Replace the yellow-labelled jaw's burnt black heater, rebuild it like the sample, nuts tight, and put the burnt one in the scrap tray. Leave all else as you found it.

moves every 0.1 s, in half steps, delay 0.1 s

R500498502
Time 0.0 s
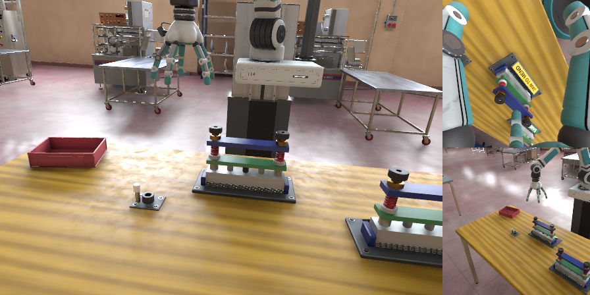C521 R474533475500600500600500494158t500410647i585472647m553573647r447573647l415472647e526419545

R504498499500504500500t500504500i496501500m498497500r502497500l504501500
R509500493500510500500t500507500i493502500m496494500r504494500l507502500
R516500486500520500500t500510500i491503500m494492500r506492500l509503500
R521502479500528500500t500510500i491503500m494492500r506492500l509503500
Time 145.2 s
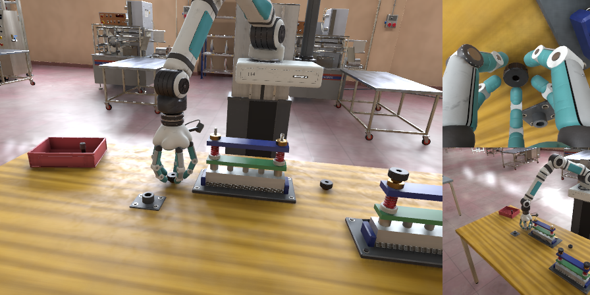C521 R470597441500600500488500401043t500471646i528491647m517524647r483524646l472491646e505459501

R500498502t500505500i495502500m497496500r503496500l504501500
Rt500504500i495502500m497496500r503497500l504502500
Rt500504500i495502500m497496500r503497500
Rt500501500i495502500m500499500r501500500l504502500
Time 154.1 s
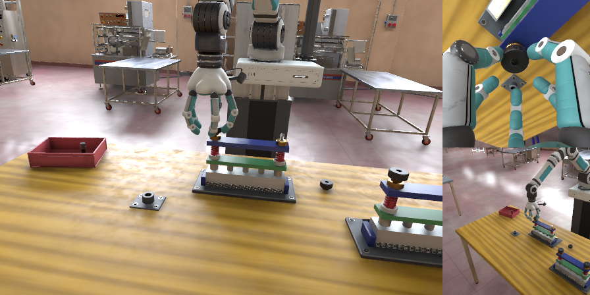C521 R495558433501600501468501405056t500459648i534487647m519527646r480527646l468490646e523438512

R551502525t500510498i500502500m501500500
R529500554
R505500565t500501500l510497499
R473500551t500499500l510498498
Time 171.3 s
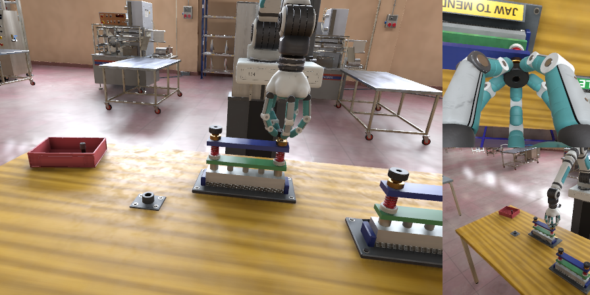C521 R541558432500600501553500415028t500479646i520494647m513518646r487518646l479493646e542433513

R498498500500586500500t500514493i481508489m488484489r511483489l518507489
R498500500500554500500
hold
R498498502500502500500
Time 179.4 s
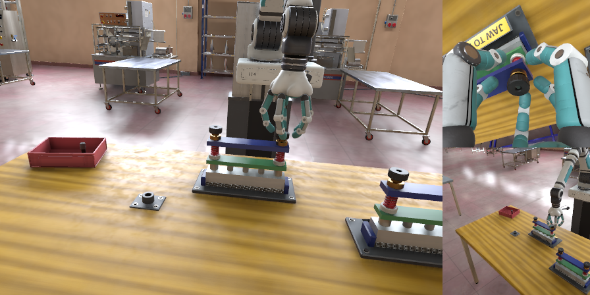C521 R543558437500600499500499400058t500466646i531490646m520527646r490542646l468489646e544430517

R453502461i501500501r493485499l499501501
R481502445m487501499r498496500
R510500441m482503499
R540500459i496507499m494500499r500502500
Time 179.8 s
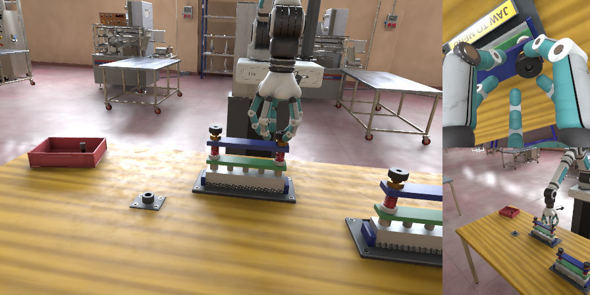C521 R536559430500600501499501400052t500466646i535476647m522527647r480526646l468489647e540434512

R557500482i496516499m499500500
R561500514i495511498m502500501r500501500
R557500540t500508498i500505499
R518498557i501501500m501500500
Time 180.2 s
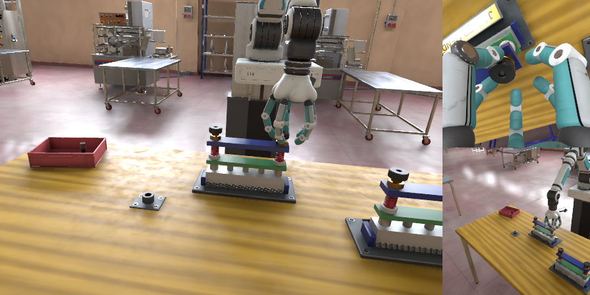C521 R546559429500600500499500400053t500464647i531490646m520528647r480527646l462492648e544436510

R483500564t500501500l510497499
R457500549l514489498
R445500521r500494499l507495498
R465502487r494486499l502497499
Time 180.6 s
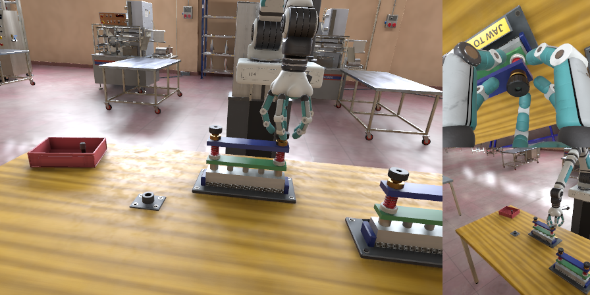C521 R543559437500600499500499400058t500466647i532490646m520527646r489542647l468492646e544431517

R499500465r495486499l499499500
R510500469m495500500r497495500
Rm498500500
Rr499501500
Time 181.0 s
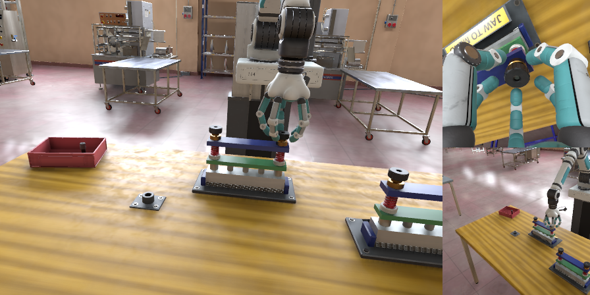C521 R541559432500600500498500400051t500466647i532490646m521527647r480527646l468490646e542434513

Rr500501500
hold
hold
R498498500500504500500t500504500i497501500m498497500r502498500l502500500
R498498500500506500500t500505500i496501500m497496500r503497500l504501500
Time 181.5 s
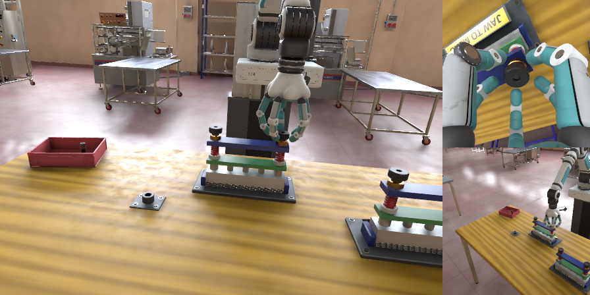C521 R541559432500600500498500400052t500466647i532490646m520528647r480527646l468490646e542433513

Rt500505500m497496500r503496500
Rt500505500i496501500m497496500r503496500l504501500
Rt500505500i496501500m497496500r502496500l504501500
Rt500505500i496501500m497496500r503496500
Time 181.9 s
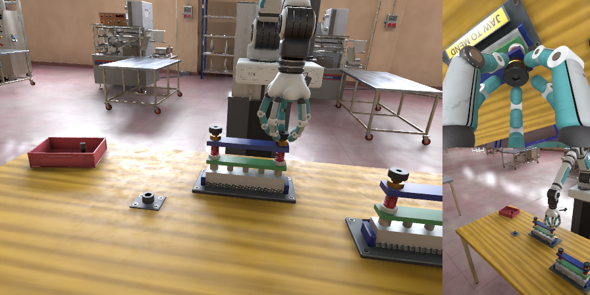C521 R541559432500600500496500400041t500472647i528491646m517523647r483524646l471491646e543434513

Rt500505500i496501500m497496500r503496500l504501500
R500498502500508500500t500503500i496501500m497496500r503496500l504501500
R500498502498544500500t500500499i496501500m497496500r503496500l504501500
R498498502498582500500i496501500r500499500l504502500
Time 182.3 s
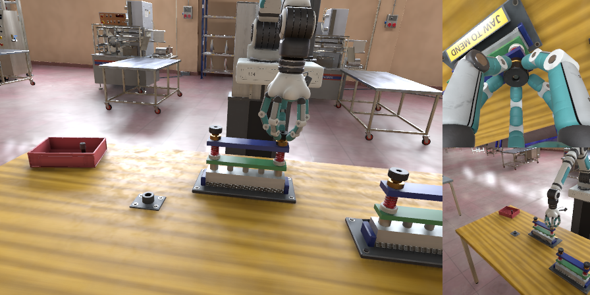C521 R541559432500600501493500400031t500477647i523492646m514519647r486519647l476492646e543434513

R498500502500602500500i500501500m499500499l504502500
R497500504500606500500t500512495i487506493m489488492r508486492l514503493
R499500504500606500500t500524487i472511480m479475479r518473479l530504481
R500498502500606500500t500533478i461516465m471467464r524464465l541503467
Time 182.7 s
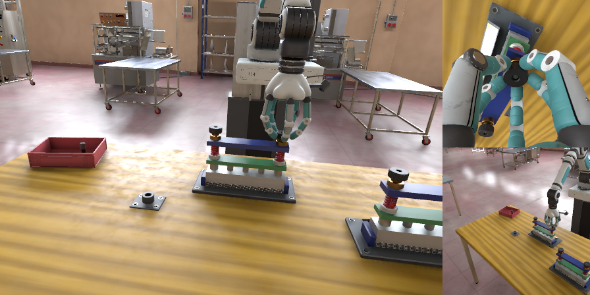C521 R541559432499600500431500427029t500477646i521491646m515516647r488519646l477498646e543434513

R500496502498606500500i462518466m469470464r520464466l540498469
R500496500498606500500i464522467m466473465r515463468l538493472
R500496498498606500500t500530479i464524466m464475465r513462469l538491472
R500496498500608500500r512462469l538489472
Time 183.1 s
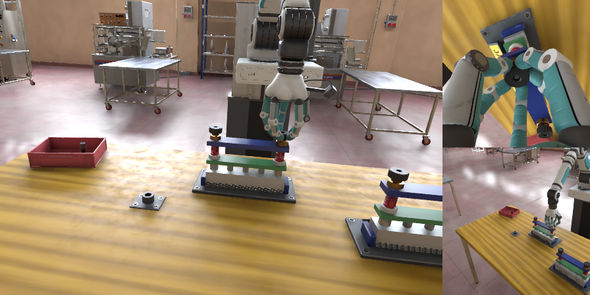C521 R541560433500600500400500496026t500479646i518487645m519510645r496519644l481502644e542434513

R500494498500586500500i465527466m462477465r510461469l538486472
R499494496500544500500t501530479i466528466m460478465r508460469l538483472
Rt501530479i469531467m458481466r505458469l538475472
Rt501529480i470533467r504457469l538471472
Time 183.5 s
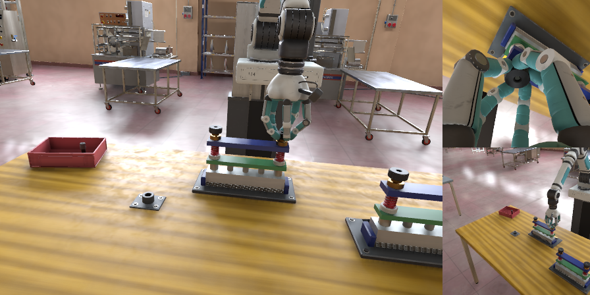C521 R542560433501600501413500549027t500480645i515485644m521507644r501521644l482508642e542434512

R498494500500506502500t501529480i470534467m457483467r503457469l539469471
Rt502529479i471535466m456483466r502456468
Rt502529480i471537466m455484466r501455468
R498492500500504500500t501516491i476521480m472484480r503472484l529486483
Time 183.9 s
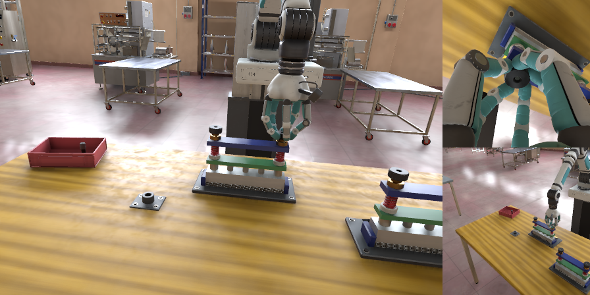C521 R542560433500600500413500550027t500480645i515485644m521507644r501521644l482508642e543434512

R496492499500500500500t500500501i499500500m500499500r500499500l501500500
R498494500500500500500t500499500i501500500m500501500r500501500l499500500
R498494498
Rt500500499m499501500r499500500l500499500
